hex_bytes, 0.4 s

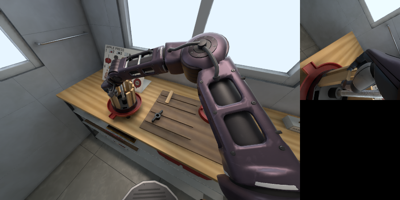R -194 347 393, 6 97 24, -93 -3 36, 13, tips 12 21 104, 13 55 105, 6 37 53, -8 36 47, -18 35 43. Base. Camera 526, 0 70 71, 100 0 0

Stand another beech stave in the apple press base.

7FF87C80E8887ED9C0FFF800800800800800800800800800800800800800800800800800800
